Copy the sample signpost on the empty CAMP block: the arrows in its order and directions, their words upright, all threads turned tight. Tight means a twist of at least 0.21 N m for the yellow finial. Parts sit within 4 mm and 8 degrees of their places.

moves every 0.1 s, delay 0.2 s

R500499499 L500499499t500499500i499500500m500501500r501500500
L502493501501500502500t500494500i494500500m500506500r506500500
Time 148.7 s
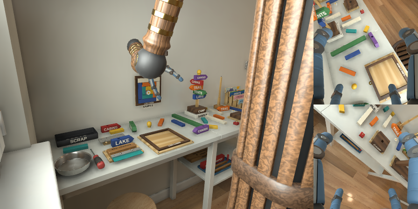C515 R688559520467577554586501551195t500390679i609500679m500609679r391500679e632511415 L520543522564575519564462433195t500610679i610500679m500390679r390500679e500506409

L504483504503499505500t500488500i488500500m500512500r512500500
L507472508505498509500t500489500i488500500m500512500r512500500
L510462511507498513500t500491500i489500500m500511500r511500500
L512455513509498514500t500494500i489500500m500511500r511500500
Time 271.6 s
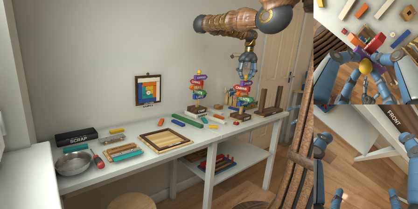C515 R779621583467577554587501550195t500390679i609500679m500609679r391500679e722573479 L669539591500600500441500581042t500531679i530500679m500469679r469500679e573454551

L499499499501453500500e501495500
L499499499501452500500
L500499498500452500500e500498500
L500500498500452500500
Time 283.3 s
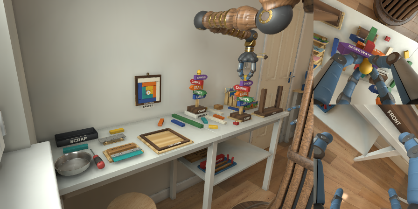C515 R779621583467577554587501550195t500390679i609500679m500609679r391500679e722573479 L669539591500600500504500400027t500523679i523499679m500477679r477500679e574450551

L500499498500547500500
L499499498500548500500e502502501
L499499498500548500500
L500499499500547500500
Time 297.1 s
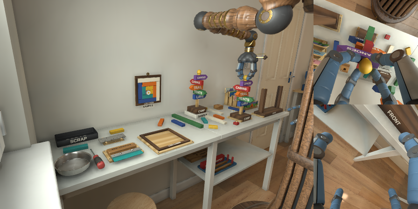C515 R780621583467577554587501550195t500390679i609500679m500609679r391500679e722573479 L669540591500600500531500405041t500530679i530500679m500470679r470500679e574450551

L499499498500452500500
L499499499501452500500e502494500
L500499499501458500500
L500499498500476500500
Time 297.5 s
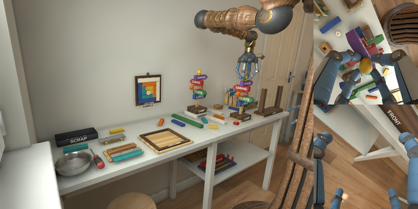C515 R780621583467577554587501550195t500390679i609500679m500609679r391500679e722573479 L668540591499600500587500450041t500530679i530500679m500470679r470500679e575448551

hold
L499499498
hold
Lt500497500i497500500m500504500r503500500
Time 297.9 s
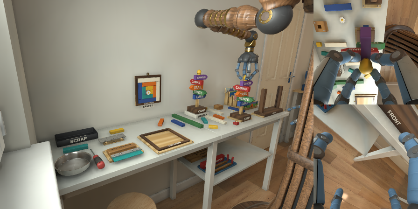C515 R780621583467577554587501550195t500390679i609500679m500609679r391500679e722573479 L669540591499600500598501479041t500530679i530500679m500470679r470500679e575447552

L499499498501502500500t500496500i495500500m500505500r505500500
L500499499501504500500t500496500m500505500
L500499499500505499500t500496500i495500500m500505500r505500500
L499500498500506499500t500496500i495500500m500505500r505500500
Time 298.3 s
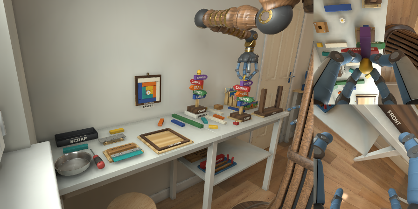C515 R779621583467577554587501550195t500390679i609500679m500609679r391500679e722573479 L668540591499600500597501476034t500527679i527500679m500473679r473500679e575447551

L499500498500508500500t500496500i495500500m500506500r505500500
L499499499500515500500t500499500i498500499m500503499r502500499e502500501
L500499499500529500500t500496497i493500496m500508495r507500496
L499500499500542500500t500493495i489500493m501512492r512499493e501504501
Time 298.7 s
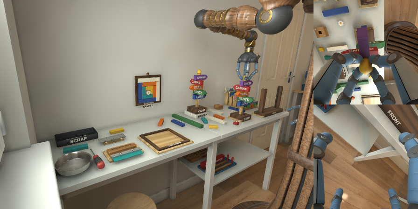C515 R779621583467577554587501550195t500390679i609500679m500609679r391500679e722573479 L669539591500600500592500461029t500525680i524500680m500476680r476501680e575448551

L499500498500547500500t500491495i488501493m501513493r513499493
L499499498500547500500t500492496i489501494m501512494r512499494e499504500
L499498498500547500500
L500498499500547500500e501505501
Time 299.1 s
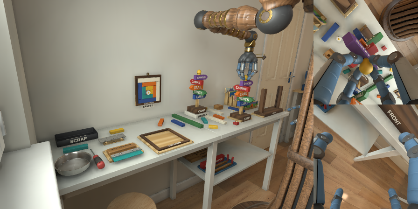C515 R780621583467577554587501550195t500390679i609500679m500609679r391500679e722573479 L669540591500600500556500417027t500524678i523500678m500478678r477501678e574449551

L500499499500547500500
L500499498500547500500e501505501
L499498498500547500500
L499499498500547500500e500501500
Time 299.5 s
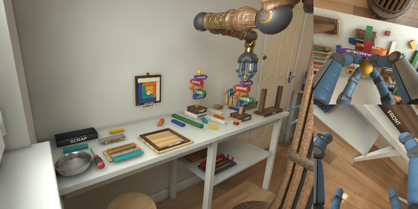C515 R779621583467577554587501550195t500390679i609500679m500609679r391500679e722573479 L669540591500600500479500402027t500524678i523500678m500478678r477501678e574452551

L499499499500547500500
L500499499500547500500e499503500
L500499498500547500500i489502495m502511495r511498495
L499499498500547500500e499504500
